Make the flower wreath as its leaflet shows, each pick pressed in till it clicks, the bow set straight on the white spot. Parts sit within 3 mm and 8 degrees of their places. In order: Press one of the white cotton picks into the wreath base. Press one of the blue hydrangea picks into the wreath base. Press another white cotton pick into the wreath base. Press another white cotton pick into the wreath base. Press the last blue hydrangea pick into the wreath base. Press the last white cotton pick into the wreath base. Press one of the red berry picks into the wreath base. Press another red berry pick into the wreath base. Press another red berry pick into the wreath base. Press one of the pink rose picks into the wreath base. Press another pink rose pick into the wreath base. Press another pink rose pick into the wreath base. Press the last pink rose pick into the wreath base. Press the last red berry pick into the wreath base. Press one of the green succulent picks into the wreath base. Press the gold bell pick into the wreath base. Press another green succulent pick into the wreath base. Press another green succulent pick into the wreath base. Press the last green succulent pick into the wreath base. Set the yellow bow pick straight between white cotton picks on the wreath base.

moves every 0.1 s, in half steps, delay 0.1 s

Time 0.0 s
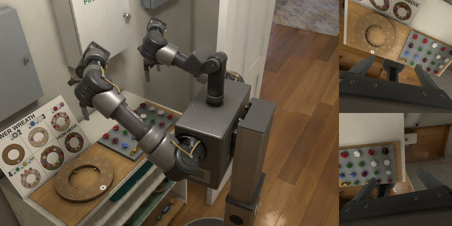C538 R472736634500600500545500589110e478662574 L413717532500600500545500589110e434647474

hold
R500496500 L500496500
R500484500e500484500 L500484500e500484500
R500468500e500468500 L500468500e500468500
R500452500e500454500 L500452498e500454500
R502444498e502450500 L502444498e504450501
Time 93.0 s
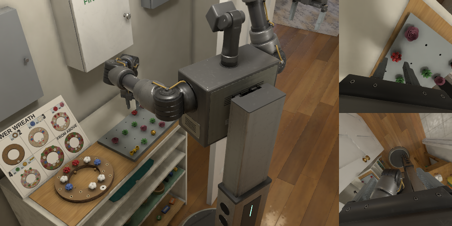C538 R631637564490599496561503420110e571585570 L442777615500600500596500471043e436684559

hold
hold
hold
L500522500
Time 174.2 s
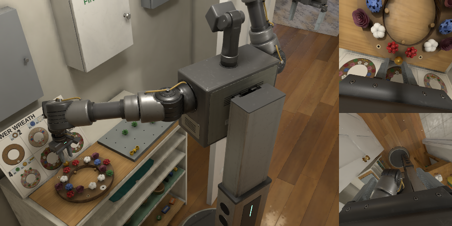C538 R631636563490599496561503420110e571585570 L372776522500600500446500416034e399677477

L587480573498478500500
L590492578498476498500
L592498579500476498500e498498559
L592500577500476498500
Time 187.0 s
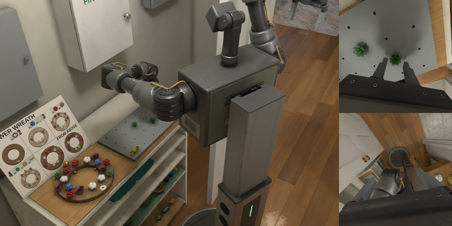C538 R631637563490599496561503420110e571585570 L469782597500600499594500533043e433688556

L500518500
hold
hold
L500498500500500500460
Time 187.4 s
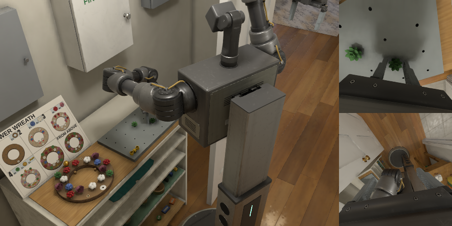C538 R631636563490599496561503420110e571585570 L469787597500600499594500533043e433692556

L500500500500500500460
L500500502500500500460
L500500500500500500463
hold
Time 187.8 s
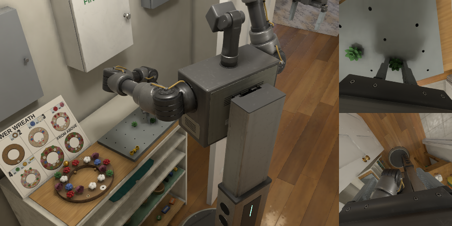C538 R631636563490599496561503420110e571585570 L469786597500600499595500533033e434692556

L500486500
L500468500e492472498
L493446494e485460495
L482430486e473448484
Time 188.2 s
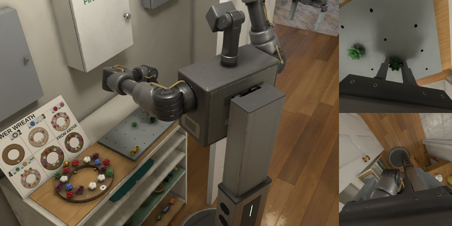C538 R631636563490599496561503420110e571585570 L469784597500600500595500533033e433689556

L461428471e458432469
Re499500494 L439440452e445430452
L421460436e435450431
L414478431e433474420
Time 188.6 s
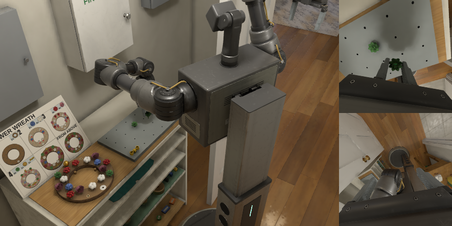C538 R631637564490599496560503420110e571585571 L462770592499600500595501533033e425677551

L409490430e436486415
L410496432e441490412
Re501500504 L410500432500500500500e446492407
L412500432
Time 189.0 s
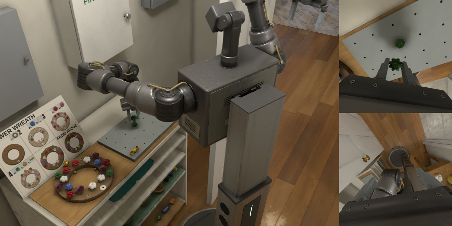C538 R631636563490599496560503420110e571585569 L444767578500600500595500533033e412673534

L410500430
L412500430
L410500430
L410500430e476492409
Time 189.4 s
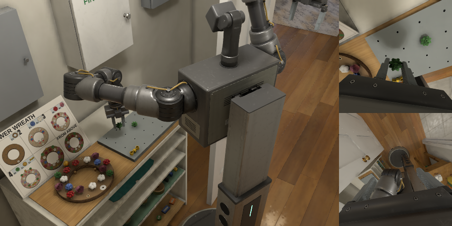C538 R631637563490599496561503420110e571585570 L427767564500600500595500533033e404673515

L410498430e482490412
L410498430e485494415
L410500432e490498420
L410504432e495504427
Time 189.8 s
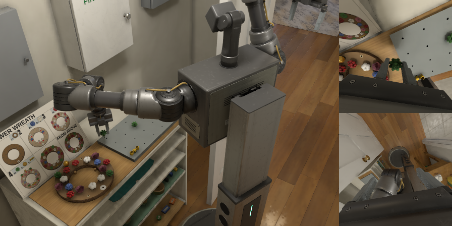C538 R631636563490599496561503420110e571585570 L409767550500600500595500533033e400671497

Re500500502 L412512432e498512434
L416522433e500516443
L428534442e500516461
L446544458
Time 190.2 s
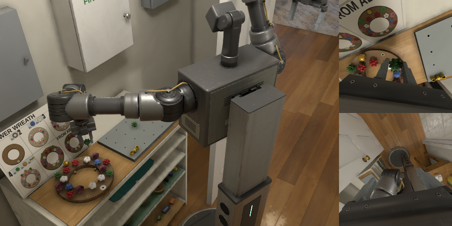C538 R631636563490599496560503420110e571585570 L391770537501600500595500533033e399673483

L468544477
L486536491
L498520500
hold
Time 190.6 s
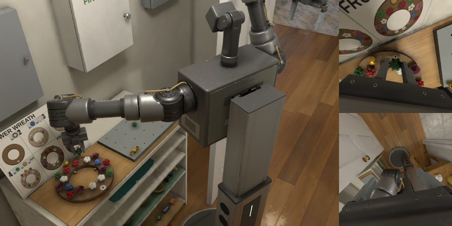C538 R631636563490599496561503420110e571585569 L383778531500600500595500533033e399677481

hold
hold
hold
L500502500
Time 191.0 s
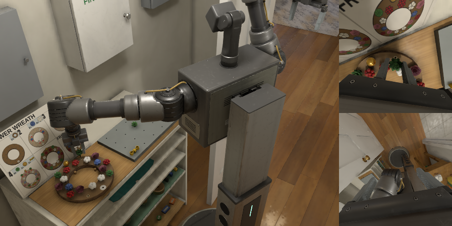C538 R631636563490599496561503420110e571585570 L383779531500600500595500533033e399677481

L500506500
L500510498
L500512498
L500512498
